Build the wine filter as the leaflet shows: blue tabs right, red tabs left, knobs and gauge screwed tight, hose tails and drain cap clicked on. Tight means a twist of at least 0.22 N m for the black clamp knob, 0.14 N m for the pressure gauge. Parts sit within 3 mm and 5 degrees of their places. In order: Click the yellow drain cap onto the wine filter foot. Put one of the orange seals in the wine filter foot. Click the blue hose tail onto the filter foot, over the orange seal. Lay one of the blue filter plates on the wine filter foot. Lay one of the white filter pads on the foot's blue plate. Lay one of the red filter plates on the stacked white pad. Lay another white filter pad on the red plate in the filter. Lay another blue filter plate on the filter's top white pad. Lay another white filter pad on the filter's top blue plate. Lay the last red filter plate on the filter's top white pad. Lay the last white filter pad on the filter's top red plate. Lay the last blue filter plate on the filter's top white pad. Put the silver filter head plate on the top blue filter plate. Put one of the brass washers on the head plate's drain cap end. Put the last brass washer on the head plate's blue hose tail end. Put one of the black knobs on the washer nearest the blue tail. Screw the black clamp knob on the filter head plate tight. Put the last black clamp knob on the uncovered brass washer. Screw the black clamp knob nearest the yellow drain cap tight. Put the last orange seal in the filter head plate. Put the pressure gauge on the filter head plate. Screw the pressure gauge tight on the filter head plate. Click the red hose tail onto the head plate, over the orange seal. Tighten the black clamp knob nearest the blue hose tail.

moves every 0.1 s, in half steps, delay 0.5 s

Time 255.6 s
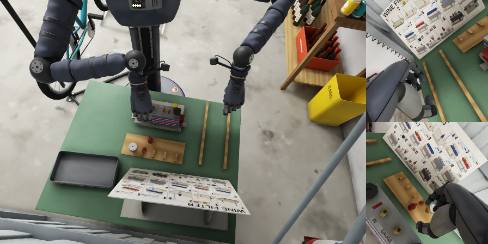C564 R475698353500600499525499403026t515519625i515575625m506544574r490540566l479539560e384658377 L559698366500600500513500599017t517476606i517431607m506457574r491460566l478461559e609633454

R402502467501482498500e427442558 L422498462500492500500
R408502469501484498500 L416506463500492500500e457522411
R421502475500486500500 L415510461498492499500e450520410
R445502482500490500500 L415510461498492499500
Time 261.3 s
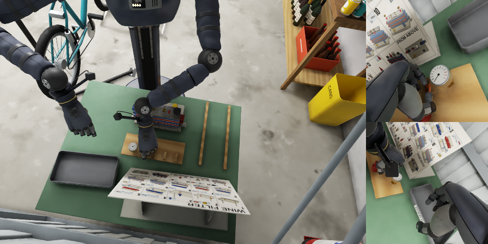C564 R427699338500600500553500415026t515519625i515575625m506544574r490540566l479539560e348636403 L476732330500600500487500599008t518470606i518437608m507457571r490460562l479461556e540664397

L525448550493510478500
L527462552492510475500
L527470552492510475500t500497499i501503499m500499499r499499499l500499499
L527476552494510474500i500502500r499498499e514478496
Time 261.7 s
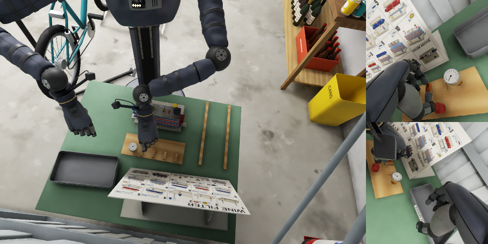C564 R427699338500600500553500415026t515519625i515575625m506544574r490540566l479539560e348637403 L480715335509600496492505600008t518470606i518437609m507457567r491460560l479460554e547656395

L493506486503498505500t499497501i500502502m500500510r500501508l500502507
Lt499497502i500502502
L491512482503496508500t499497501i500503501r500501507
Lt500497500i500504500
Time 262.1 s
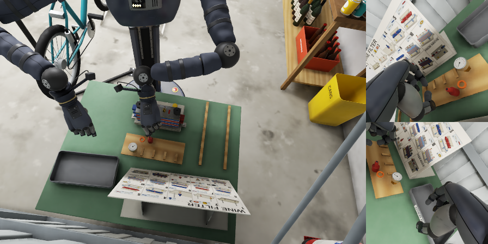C564 R427699338500600500553500415026t515519625i515575625m506544574r490540566l479539560e348637403 L485707344522597489499511599003t518468605i519442606m507456565r490459558l479460553e552652394

Lt500497500i500504500
R502496501 L502498501t500506500i499491500
R503492500500496500500 L504498498502502504500t500513500i498483500
R510490498500492500500t500496500i500503501 L507496498505504507500t500513500
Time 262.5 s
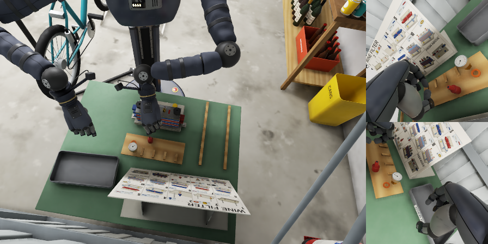C564 R427699338500600500553500415026t515519625i515575625m506544574r490540566l479539560e348637403 L485707344522597490499511599000t517463606i519445608m507456574r490460566l478462559e552651394

R520492496500482500500 L514494499507506511500t500509501
R529498493500474500500t500497500i500502500 L520494501507510514500t500504500
R536508491500466500500 L523492501508512515500
R539518491500462500500 L523492501510512516500
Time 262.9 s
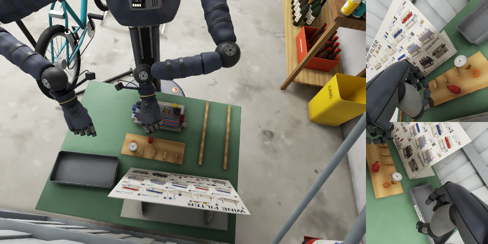C564 R427698338500600500554500416026t515519625i515575625m506544574r490540566l479539560e348636402 L485707344521597490499511599006t517468606i518438608m507456575r490460566l478461560e553652395

R539522491500462500500 L520492501510512516500
R539522491500462500500 L518492500508510515500
R541520493500462500500 L513494500505508512500
R541520493498462499500 L507496501
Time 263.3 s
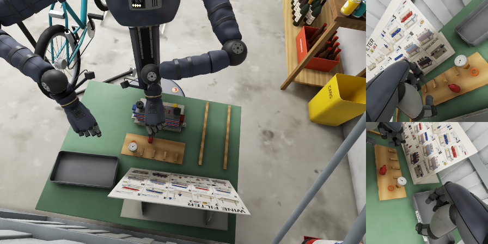C564 R433698337500600500568500427030t515515625i515578625m506544574r490540566l479539560e351638399 L488705344512599494505506600018t517476606i517430608m507456575r490460566l478461560e561651397

R539520491498462499500 L504500501500502503500
R539520491500462500500
R539520491500462500500 L500500500
R539520491500462500500
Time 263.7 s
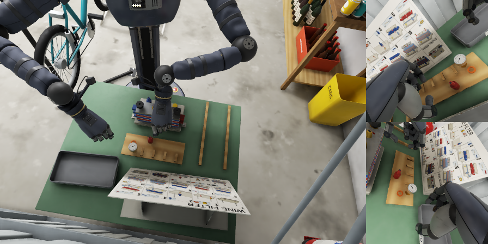C564 R441703335499600500586500449030t515515625i515578625m506544574r490540566l479539560e357642392 L492704344501600499512501599018t517476606i517430608m507456575r490460566l478461560e569649401

R539520491500462500500
R539520491500462500500
R539522491500462500500
R539522491500464500500e556512471
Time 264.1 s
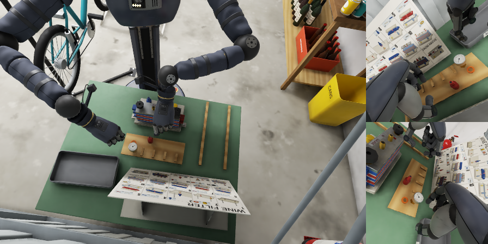C564 R450707333500600500597500475030t515515625i515578625m506544574r490540566l479539560e365646385 L492704344500600499513501599018t517476606i517430608m507456575r490460566l478461560e570649402

R535526493498468499500
R526528494498474499500
R515526497500484500500
R506518500
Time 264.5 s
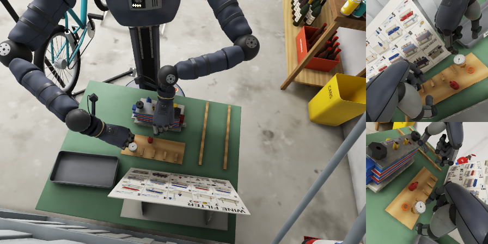C564 R458712331500600500600500504030t515515625i515578625m506544574r490540566l479539560e377651379 L492704344500600499513501599018t517476606i517430608m507456575r490460566l478461560e570649402

hold
R500502500
hold
hold
